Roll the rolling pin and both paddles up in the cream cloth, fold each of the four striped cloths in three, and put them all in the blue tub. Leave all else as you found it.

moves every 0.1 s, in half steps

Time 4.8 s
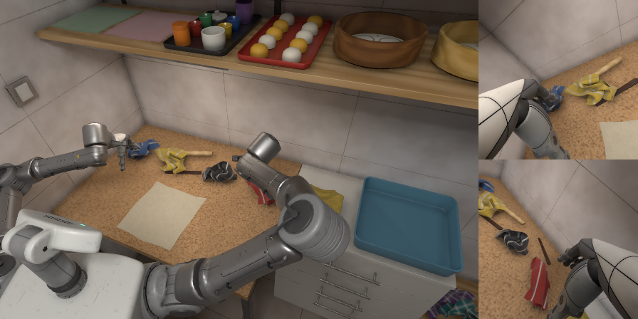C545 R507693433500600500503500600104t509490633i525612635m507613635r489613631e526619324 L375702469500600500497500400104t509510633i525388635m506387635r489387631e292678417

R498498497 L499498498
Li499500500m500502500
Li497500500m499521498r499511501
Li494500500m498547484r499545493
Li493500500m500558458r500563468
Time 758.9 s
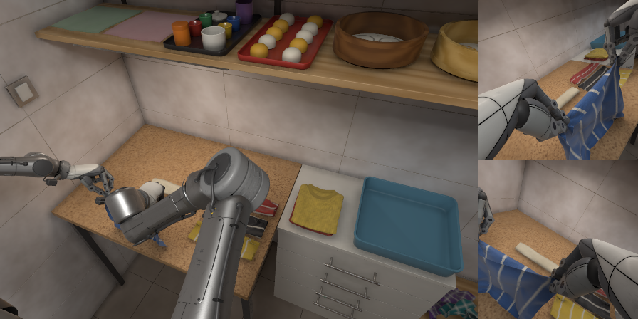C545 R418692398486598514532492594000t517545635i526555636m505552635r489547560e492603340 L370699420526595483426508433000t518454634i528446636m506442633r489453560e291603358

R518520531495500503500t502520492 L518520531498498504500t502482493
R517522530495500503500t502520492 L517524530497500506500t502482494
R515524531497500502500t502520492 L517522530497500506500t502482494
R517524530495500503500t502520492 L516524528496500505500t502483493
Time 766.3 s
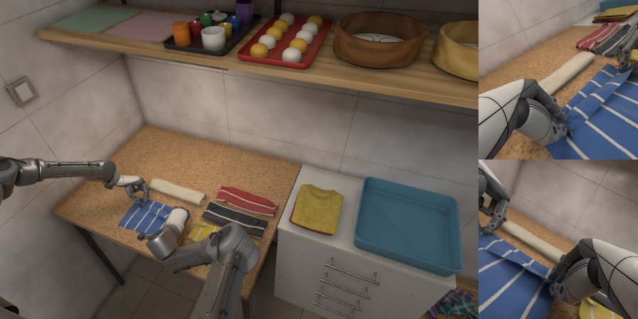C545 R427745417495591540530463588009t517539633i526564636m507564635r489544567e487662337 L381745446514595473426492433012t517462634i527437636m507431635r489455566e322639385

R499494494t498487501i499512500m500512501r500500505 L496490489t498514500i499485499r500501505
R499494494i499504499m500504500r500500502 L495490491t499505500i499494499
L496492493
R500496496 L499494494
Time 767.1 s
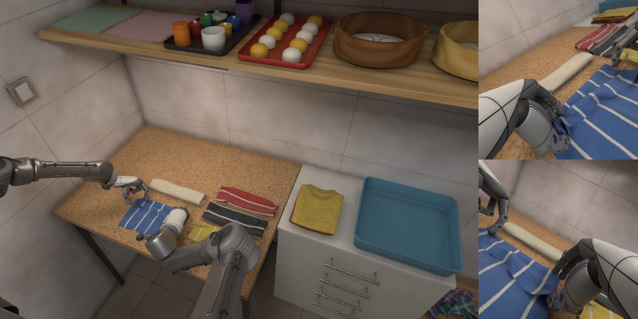C545 R427744417495591540530463588034t514526634i526575635m507576635r489543571e487661337 L380744444514595473426492433036t514476634i526423635m507423636r489456571e320637384

R494492481495502498500 L495480487508498502500
R489486472489502497500 L489472481513494502500e493448499
R484482468486502496500 L487470473515492503500
R484480468485502497500e491470512 L484474468515492506500
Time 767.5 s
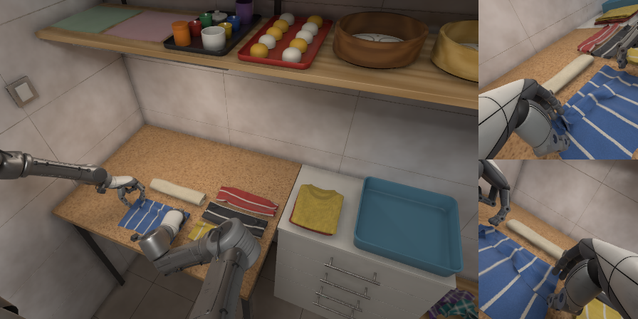C545 R424743412497594534530468590034t514526634i526575635m507576635r489543571e487658338 L378740442514597481429496430036t514476634i526423635m507423636r489456571e319626384

R485482469482502496500 L484484463513492506500
R487482473480500497500 L483488461511490507500
R486482476480498497500 L477492460511488507500
R487482477480496497500 L475492459510488510500e553452512
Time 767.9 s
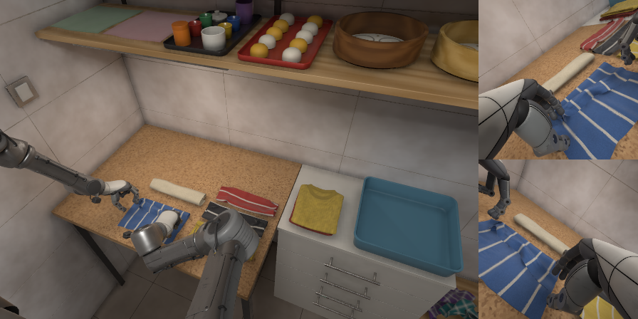C545 R421739406499598522530480593034t514526634i526575635m507576635r489543571e486652340 L374737435511599491434500425036t514476634i526423635m507423636r489456571e329610386

R486484480481496499500 L474494457510488513500e530466504
R489486485484496500500 L479496463506490510500e512482500
R494488490488498500500 L486498471504492507500e502494499
R499494494493498499500 L493500483e500500500
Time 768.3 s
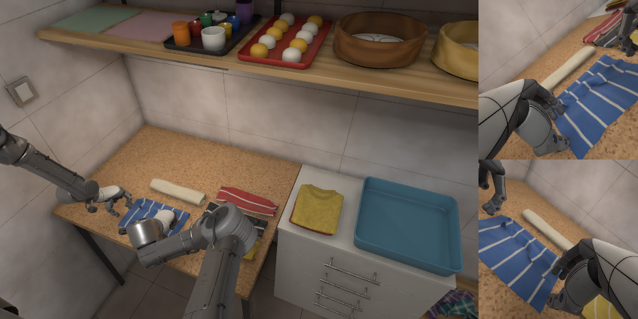C545 R419737402499600510528491596034t514526634i526575635m507576635r489543571e486648341 L369737428505600498441501419036t514476634i526423635m507423636r489456571e331605386

R501496497 L500500491499498503500e504504502
hold
hold
hold
hold
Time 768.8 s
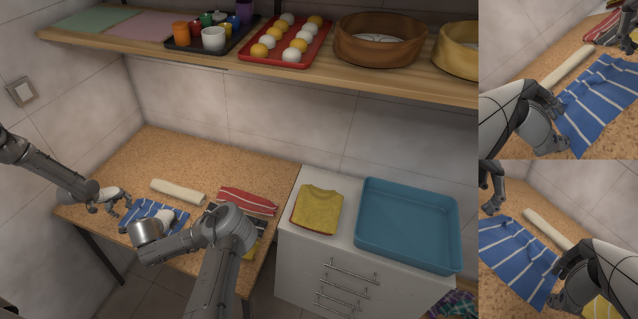C545 R419737403499600509527492596034t514526634i526575635m507576635r489543571e486647342 L369737428504600497441500419036t514476634i526423635m507423636r489456571e332605386

L505496502498502501500
L513496506495504503500
L522496510489508504500
L530496513484508504500
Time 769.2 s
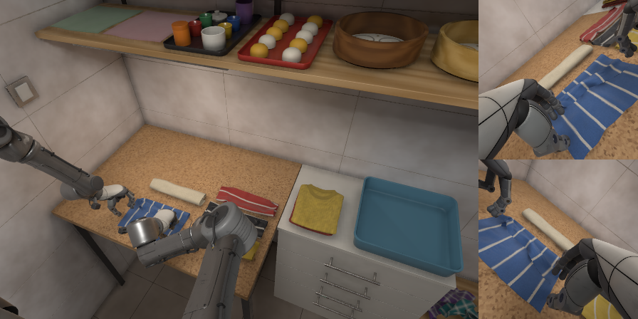C545 R419737403499600509527492596034t514526634i526575635m507576635r489543571e486647342 L371737429502600493439496421036t514476634i526423635m507423636r489456571e335604387

L531498514484508504500
L531498514484510504500
L531498514482510505500
L531496514482510505500
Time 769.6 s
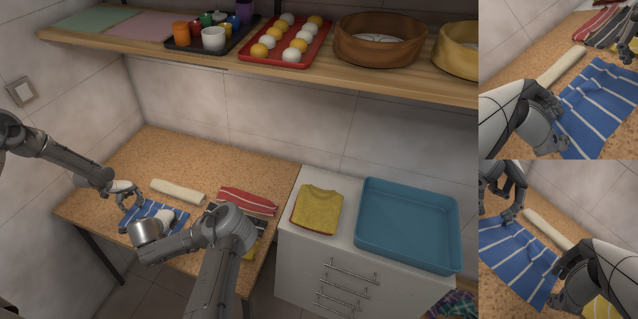C545 R419737403499600509527492596034t514526634i526575635m507576635r489543571e486647342 L378737433497598479434483427036t514476634i526423635m507423636r489456571e342606390

L533496514484508504500e516522507
L531498514487508505500e499534507
L525498511489508504500e498532505
L516498507492504502500e496530505
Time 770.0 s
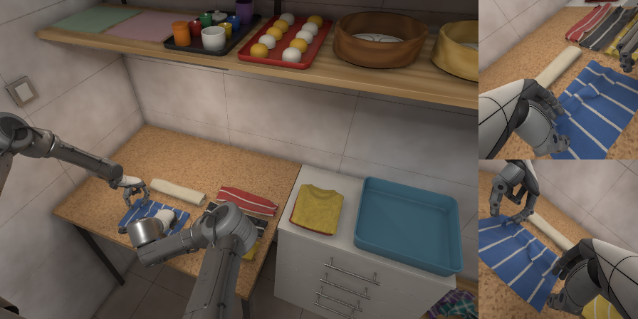C545 R419737403499600509527492596034t514526634i526575635m507576635r489543571e486647342 L383737435493595469430473434036t514476634i526423635m507423636r489456571e344610391

L510498501496502500500
hold
L501496497
R501498497
hold
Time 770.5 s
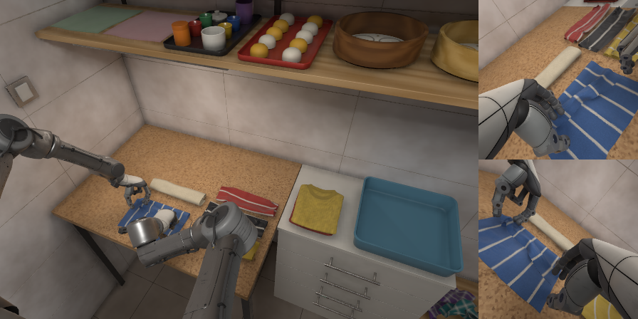C545 R419737403499600509527492596034t514526634i526575635m507576635r489543571e486647342 L384737436493595468430472434036t514476634i526423635m507423636r489456571e343611391

Le488514500
Le475516496
Le462524494
Le451532491
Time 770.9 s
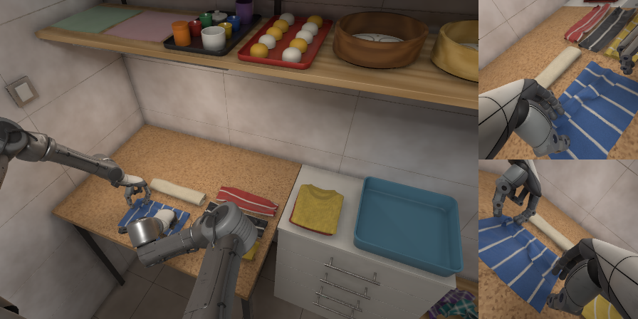C545 R419737403499600509527492596034t514526634i526575635m507576635r489543571e485647342 L384737436492594468430472434036t514476634i526423635m507423636r489456571e339613390

Le447538488
Le446542487
Le448548486
Le446554482
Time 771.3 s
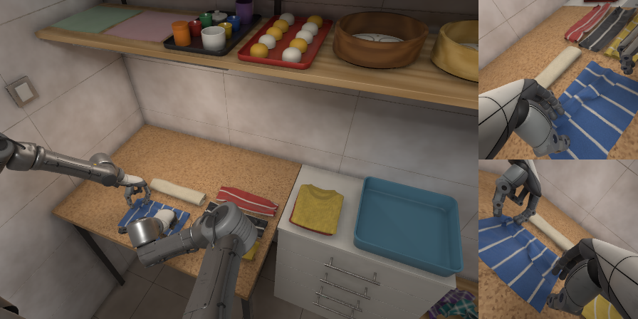C545 R419737403499600509527492596034t514526634i526575635m507576635r489543571e486647342 L384737436492594468430472434036t514476634i526423635m507423636r489456571e328620388

L502498495e449562483
Re497504499 Le455564482
Le468554484
hold
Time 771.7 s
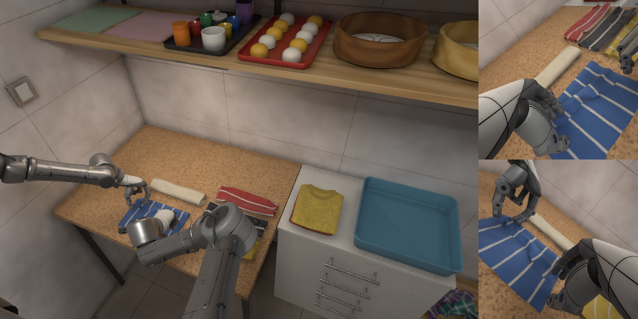C545 R419737403499600509527492596034t514526634i526575635m507576635r489543571e486647341 L383737436492594468430472434036t514476634i526423635m507423636r489456571e319631384

hold
L503496498
hold
hold
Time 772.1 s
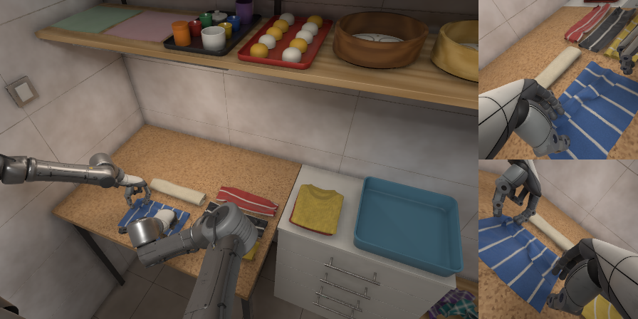C545 R419737403499600509527492596034t514526634i526575635m507576635r489543571e486647341 L384737436493595468430472434036t514476634i526423635m507423636r489456571e318632383

L501500497505498504500
L504502495508494507500
L509504492515492510500
L512508489519490512500
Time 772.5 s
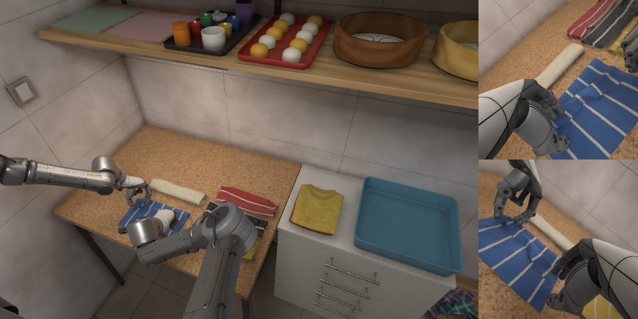C545 R419737403499600509527492596034t514526634i526575635m507576635r489543571e486647341 L384738436488596475434474429036t514476634i526423635m507423636r489456571e318631383

L512514489518490511500
L508518491513492506500
L505522493
L503524494503500501500
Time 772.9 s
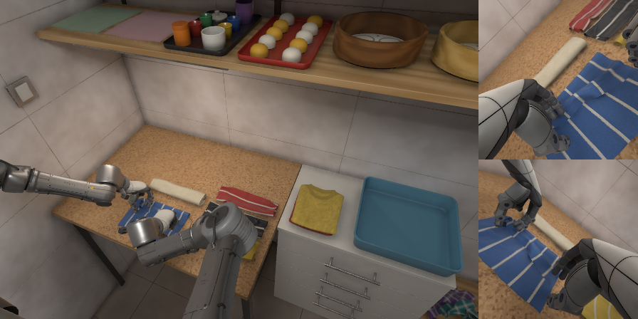C545 R419737403499600509527492596034t514526634i526575635m507576635r489543571e486647341 L386742435485597481439476424036t514476634i526423635m507423636r489456571e317636383

L501522493
L499516494
L500508496
L501502497
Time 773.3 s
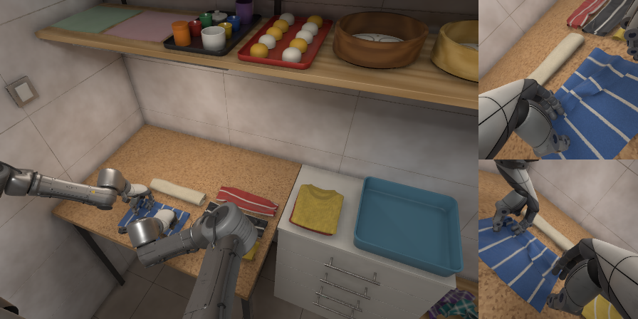C545 R419737403499600509527492596034t514526634i526575635m507576635r489543571e486647341 L385746434485597481439476425036t514476634i526423635m507423636r489456571e318639383

hold
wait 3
L500500496
hold
L500502496
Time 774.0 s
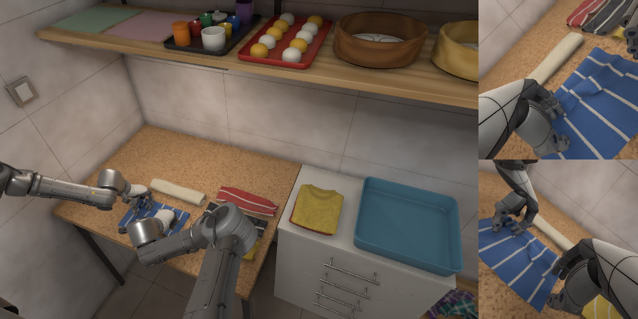C545 R419737403499600509527492596034t514526634i526575635m507576635r489543571e486647341 L385746434485597482439476425036t514476634i526423635m507423636r489456571e318639382

hold
hold
hold
L500498496
L498500492
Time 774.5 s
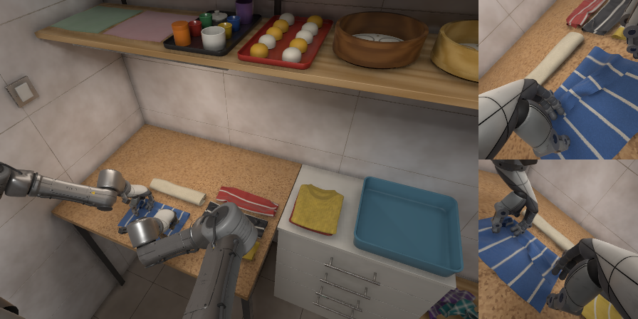C545 R419737403499600509527492596034t514526634i526575635m507576635r489543571e486647341 L385747434485597482439476425036t514476634i526423635m507423636r489456571e318640382

L493502488
L491502484
L491502484
L491502484
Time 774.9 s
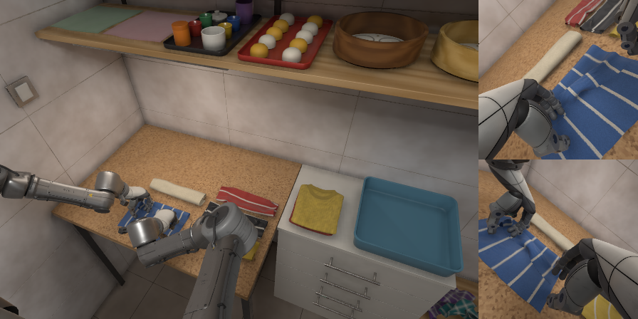C545 R419737403499600509527492596034t514526634i526575635m507576635r489543571e486647341 L384747432485597482439477425036t514476634i526423635m507423636r489456571e315640381

L491504484
L491504484
L491502484i499501501m500500499
L491502484
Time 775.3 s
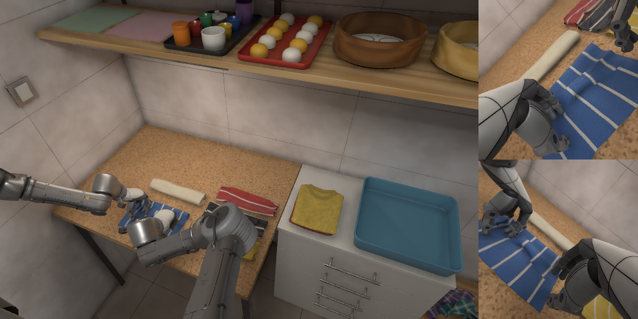C545 R419737403499600509527492596034t514526634i526575635m507576635r489543571e486647341 L382747430486597482439477424037t514476634i526422635m507424635r489456571e313640380

L491500484
L491502484
L494500485m500500501
L496500489
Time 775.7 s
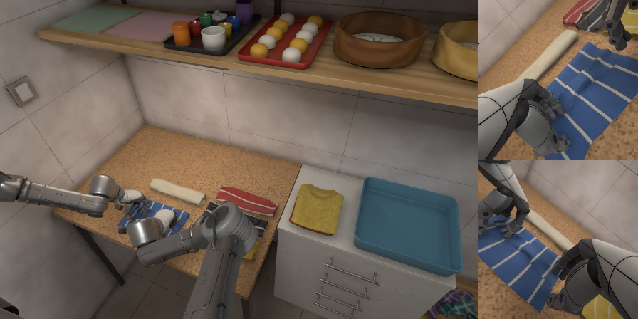C545 R419737403499600509527492596034t514526634i526575635m507576635r489543571e486648341 L381747428486597482439477425036t514476634i525423636m507423635r489456571e311640379

Li501501499
hold
L501500497
hold
hold
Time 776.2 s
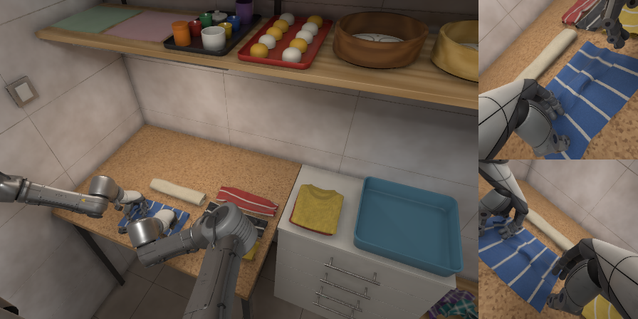C545 R419737403499600509527492596034t514526634i526575635m507576635r489543571e486647341 L380747427485597482439476425036t514476634i526424635m507424636r489456571e311640379

R498500497496500500500t500498500i500502501m500502500 L500488496t500501500i500498500m500498500
R496502498493498499500i500503501m500503500 L500478496
R495502496490498499500i500503500 L498468497
R494504494488498500500t500499500m500501500 L494466494
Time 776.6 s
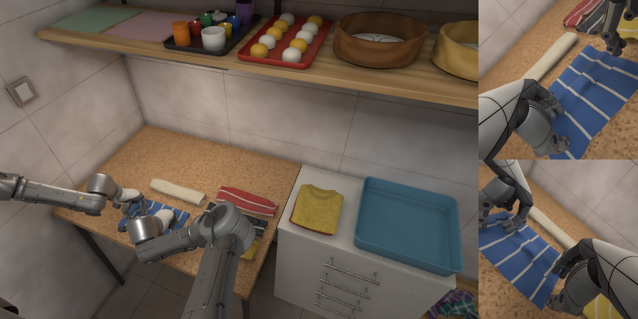C545 R418738402500600503526497596038t514524634i526578635m507578635r489543571e485647342 L380743427485597482439476425038t514477634i526423635m507422636r489456571e310637378

R494506490491498500500 L488474491503498498500
R496506489 L479486487507496496500
R495508487e489502501 L466496480515492489500
R495508487 L456496479522490485500
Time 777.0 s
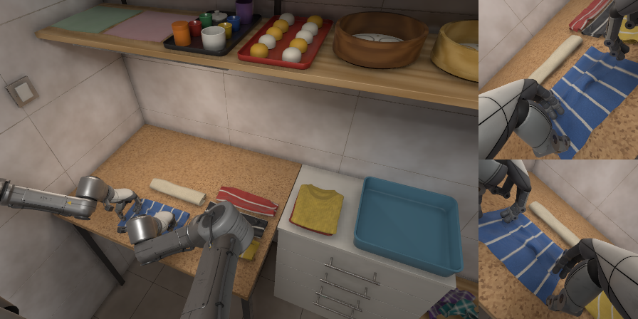C545 R417740400499600500525500597039t514524634i526578635m507578635r489543571e483647342 L375740425490599489441485421038t514477634i526422635m507422636r489456571e303636373

R495506487 L449498476521488484500
R498508488 L452498477519490485500
R501512493 L467504482513494490500
R502518496 L479512487
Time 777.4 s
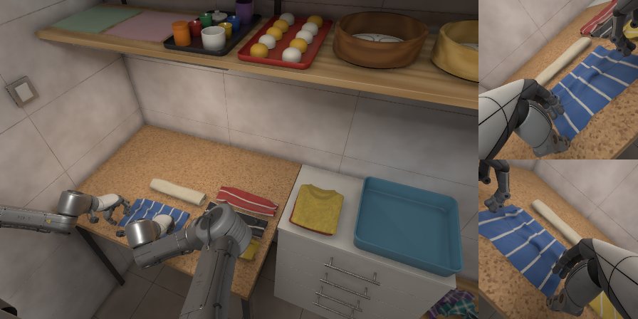C545 R416742399499600500525500597039t514524634i526578635m507578635r489543571e483649342 L367741421499600500445499417039t514477634i526422635m507422636r489456571e291641362

R502522499 L487522494502498499500
R502524499 L491530496
R501522497 L494532494
R500516496 L497526495
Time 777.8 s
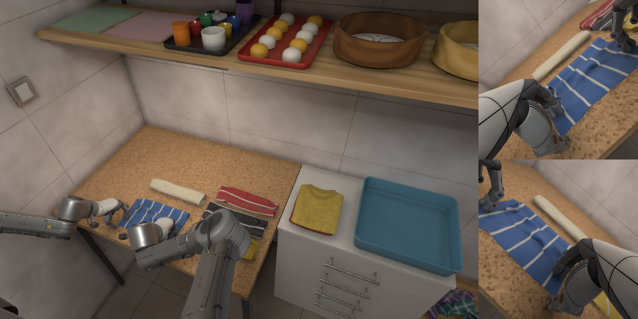C545 R416747399499600500525500597039t514524634i526578635m507578635r489543571e482653341 L365746421499600500445499416039t514477634i526422635m507422636r489456571e290645360

R500508496 L500512496
hold
L501498497
R502498499
hold
